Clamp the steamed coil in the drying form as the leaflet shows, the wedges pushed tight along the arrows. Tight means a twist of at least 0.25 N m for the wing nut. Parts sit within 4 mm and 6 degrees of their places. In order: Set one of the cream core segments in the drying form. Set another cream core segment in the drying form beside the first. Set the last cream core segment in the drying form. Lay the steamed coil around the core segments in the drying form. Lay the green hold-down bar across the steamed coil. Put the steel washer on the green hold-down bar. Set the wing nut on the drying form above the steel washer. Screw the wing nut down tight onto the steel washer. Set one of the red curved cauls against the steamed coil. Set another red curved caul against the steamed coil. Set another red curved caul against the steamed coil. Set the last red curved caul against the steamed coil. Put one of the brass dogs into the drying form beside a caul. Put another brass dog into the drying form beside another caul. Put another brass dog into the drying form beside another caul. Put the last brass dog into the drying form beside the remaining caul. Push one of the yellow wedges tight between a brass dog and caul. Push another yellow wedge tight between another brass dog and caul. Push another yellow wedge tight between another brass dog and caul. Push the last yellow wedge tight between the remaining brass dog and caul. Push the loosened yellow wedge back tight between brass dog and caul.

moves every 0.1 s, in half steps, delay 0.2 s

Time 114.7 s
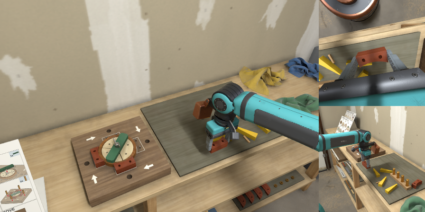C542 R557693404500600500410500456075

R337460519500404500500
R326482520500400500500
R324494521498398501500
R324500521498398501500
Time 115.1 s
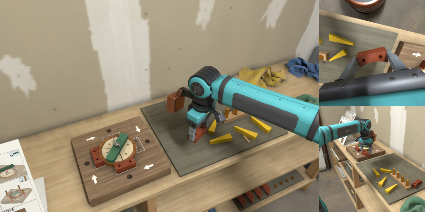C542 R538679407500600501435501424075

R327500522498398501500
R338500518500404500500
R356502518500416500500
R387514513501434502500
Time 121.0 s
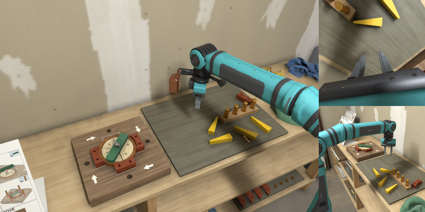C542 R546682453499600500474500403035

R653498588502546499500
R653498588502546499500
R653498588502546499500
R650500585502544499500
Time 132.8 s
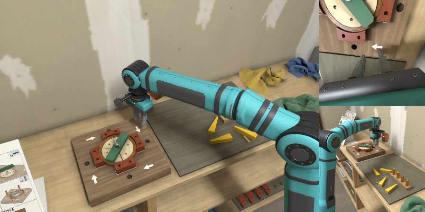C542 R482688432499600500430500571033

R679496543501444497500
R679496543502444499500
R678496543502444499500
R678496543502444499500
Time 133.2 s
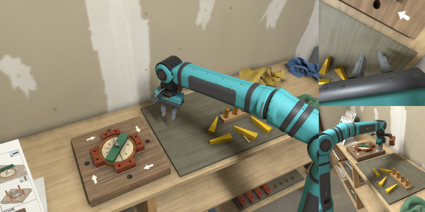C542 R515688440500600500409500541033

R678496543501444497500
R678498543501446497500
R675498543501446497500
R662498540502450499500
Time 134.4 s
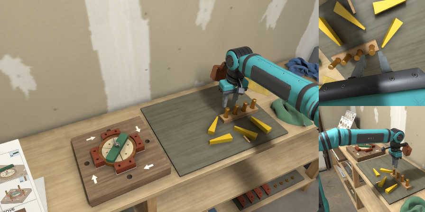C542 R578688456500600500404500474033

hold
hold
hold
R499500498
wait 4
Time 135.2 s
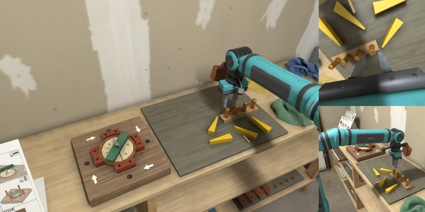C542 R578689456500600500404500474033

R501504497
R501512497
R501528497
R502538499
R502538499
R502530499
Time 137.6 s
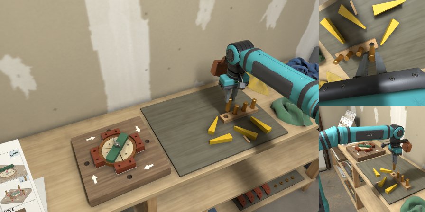C542 R577680456500600500404500474018

R406480458
R379492445
R360496437
R348496432499498503500
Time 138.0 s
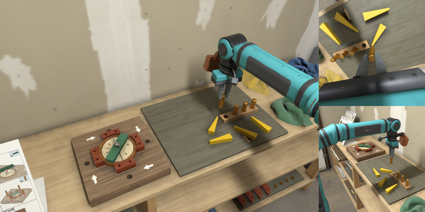C542 R566673451501600501404501474018

R343498430
R342498429
R342498429
R342496429
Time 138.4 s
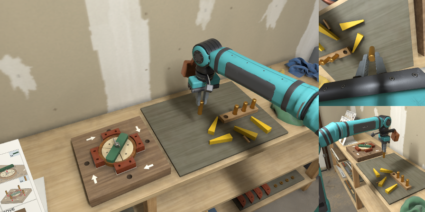C542 R541673440501600501404501473018

R343498430
R347496430
R353500434
R373506442
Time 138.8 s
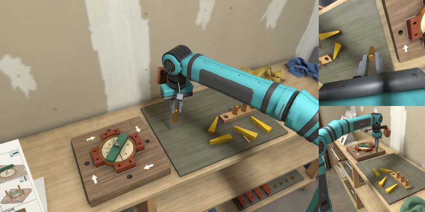C542 R514673429501600501404501473018

R395518453
R426536466
R452550477
R477550487
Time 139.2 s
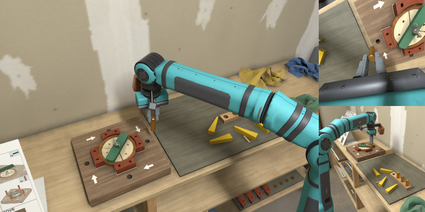C542 R493675420500600500404500473018

R493538495
R501520497
hold
hold
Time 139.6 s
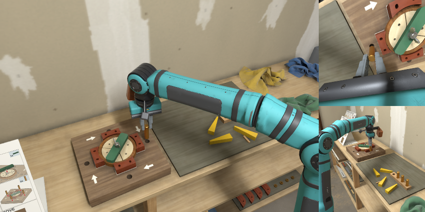C542 R489683418500600500404500473018

hold
R502496499
hold
R502498499
R503502496
R503510496
R503516496
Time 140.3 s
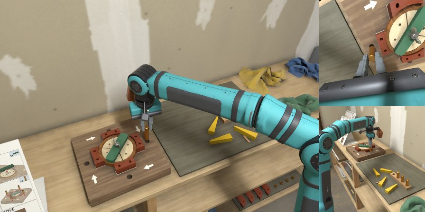C542 R489684418500600500404500473018

R502522499
R502524499
R502524499
R502524499
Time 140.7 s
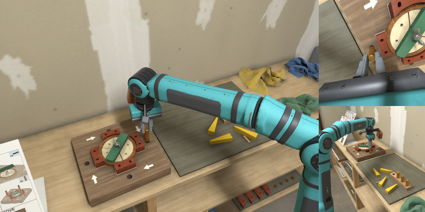C542 R489687418500600500404500473018

R501526497
R502526499
R502522499
R502516499
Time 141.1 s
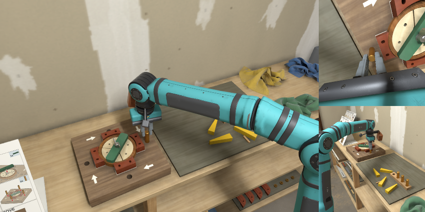C542 R489692418500600500404500473018

R502510499
hold
hold
hold
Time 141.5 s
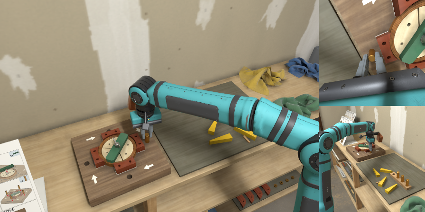C542 R489696418500600500404500473018

R503498496500500500510
R503498496500500500509
hold
hold
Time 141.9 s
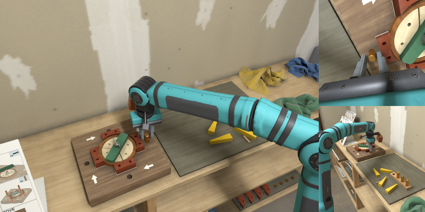C542 R489696418500600500404500473027

R502494499
R502486499
R504474500
R515460503
R531450511
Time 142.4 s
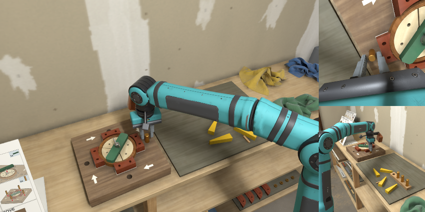C542 R489695418500600500404500473027

R557458523
R583472534500502500506
R613488545
R637494556
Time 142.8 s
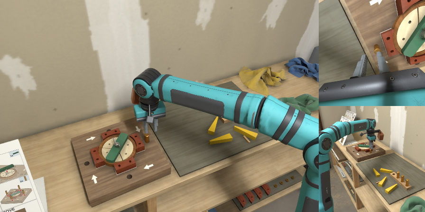C542 R494688420500600500404500473029

R651496562
R657496565
R660496566
R663498567
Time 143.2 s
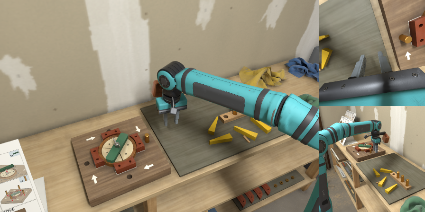C542 R516688430500600499404500474033

R663498567
R663498567
R663498567
R664498569
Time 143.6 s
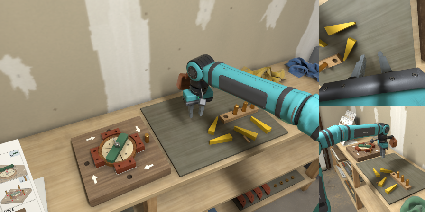C542 R539688440500600499404499474033

R661496568
R653498565
R635498556
R611500546
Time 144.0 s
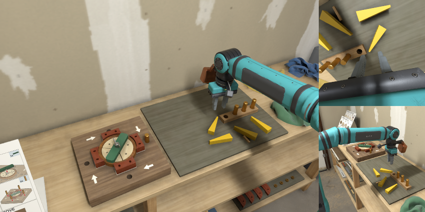C542 R569687452499600499404499474033

R582502532
R554504522
R529504512
hold
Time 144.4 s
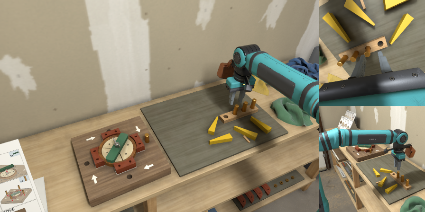C542 R587688460499600500404499474033

hold
hold
R501502497
R499506498
R499516498
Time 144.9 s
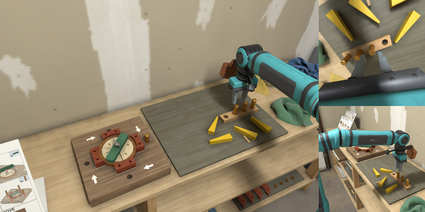C542 R589688461500600500404500474033

R500524500
R502532499
R502532499
R501526497
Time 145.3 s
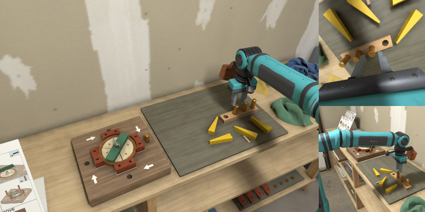C542 R589691461500600500404500474033

R501518497
R501508497
hold
hold
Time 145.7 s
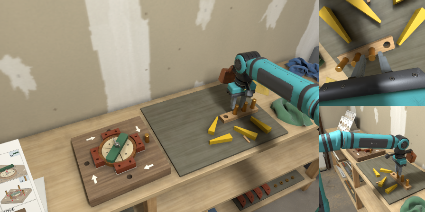C542 R589696461500600500404500474033

R501498497501500502467
hold
hold
hold
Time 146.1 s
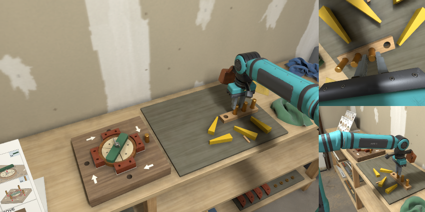C542 R589696461500600500404500474018

R500498500
hold
hold
R501488497
R501474497
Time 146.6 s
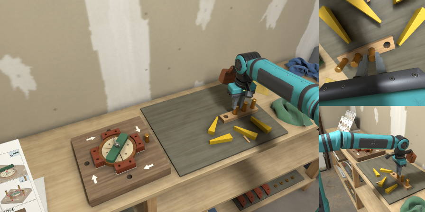C542 R589696461500600500404500474018

R501446497
R501420497
R498398496
R493388495
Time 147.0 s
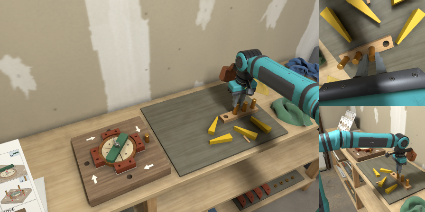C542 R589692461499600500404499474018

R476392488
R456404480
R425430464
R399456453
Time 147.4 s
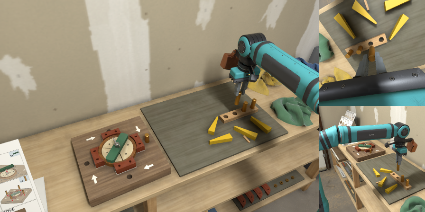C542 R587674460499600500404500474018

R373478442
R356490435
R346496429
R341498427
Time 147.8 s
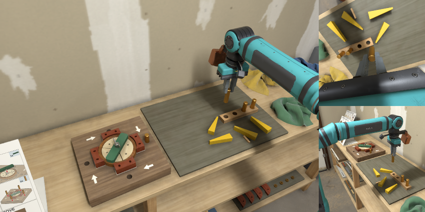C542 R573667454500600500404500474018

R341498427
R341498427
R343498426
R343498426
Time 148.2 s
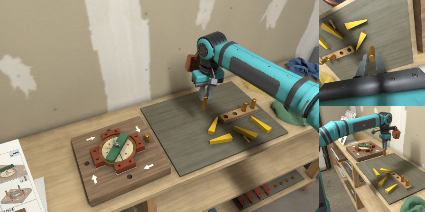C542 R544667441500600500404500474018

R341498427
R341498427
R341498427
R343498426
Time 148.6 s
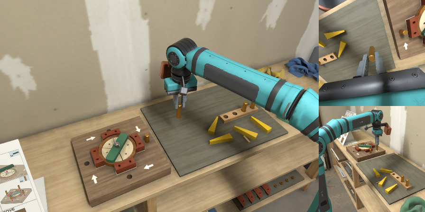C542 R521667431500600501404500474018

R343496426
R341498427
R341498427
R342498429
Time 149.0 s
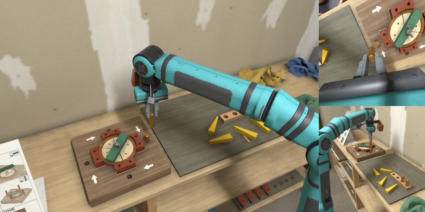C542 R491667417500600500404500474018

R342498429
R343498428
R346504429
R352512432
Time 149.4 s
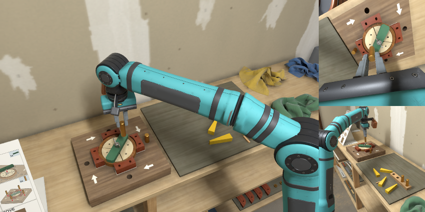C542 R465667405500600500404500474018

R370532441
R394552451
R428568465
R454572476
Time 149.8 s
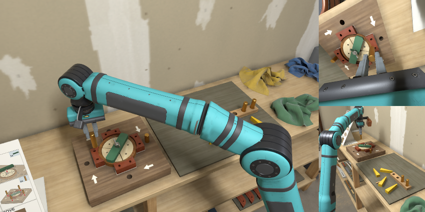C542 R440670395500600500404500474018

R478558489500500500500
R492542493
R498522496
hold
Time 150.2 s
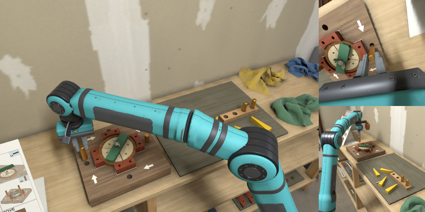C542 R432682391500600500404500474018

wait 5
R504494498
hold
hold
R504500500
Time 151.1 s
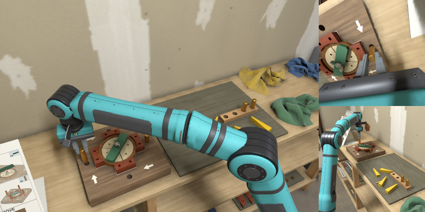C542 R432684391500600500404500474018

R506506499
R506514499
R504518500
R502522499
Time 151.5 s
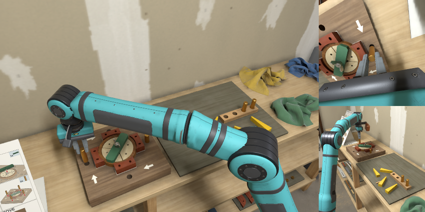C542 R432684391500600500404500473018

R502524499
R502524499
R504524498
R504526500
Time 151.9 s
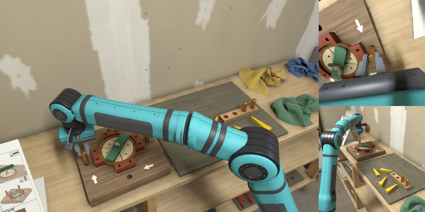C542 R433689391500600500404500474018

R504524498
R504518498
R504514498
hold
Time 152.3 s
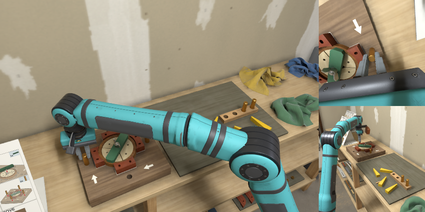C542 R432693391499600500404499473018

R504502500
hold
hold
R504498500502500499510
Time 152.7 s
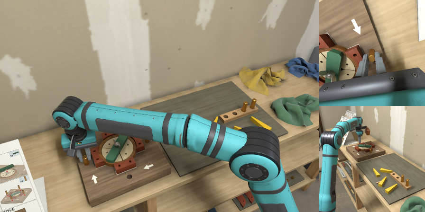C542 R432696391499600500404499473018

R504496500502500499509
hold
R501496497
R501492497
R502482499
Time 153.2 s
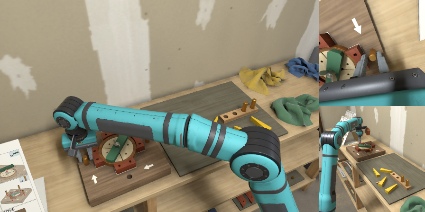C542 R433696391500600500404500474027

R510460502
R522438507
R545428517
R571434529
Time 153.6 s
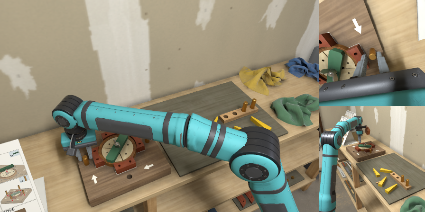C542 R433694391500600500404500473027

R601454543500500500506
R627474554
R647488562
R658494567
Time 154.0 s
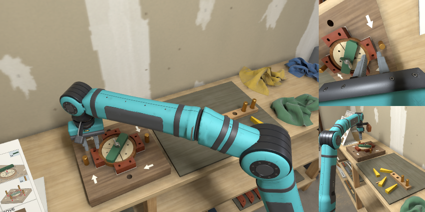C542 R442683395500600500404500473030

R663496567
R664496569
R664496569
R662496570
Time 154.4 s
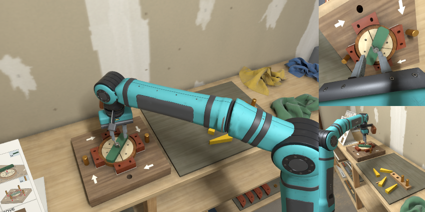C542 R467682407500600500404500474033

R662498570
R662498570
R662498570
R662496570
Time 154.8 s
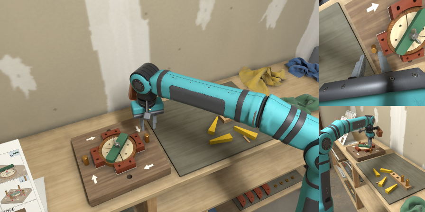C542 R494682418499600500404499474033

R663496571
R665496570
R665496570
R665498570
